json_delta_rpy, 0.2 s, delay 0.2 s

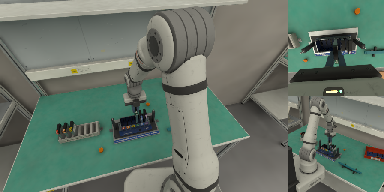R 467 170 169, -1 1 -100, 19 -98 -1, 13. Base. Camera 3 146 775, 68 -4 -73, -5 -100 0

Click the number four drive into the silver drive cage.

{"arm": {"position": {"x": 0.7, "y": -0.1, "z": -16.3}, "grip": 0.00}}
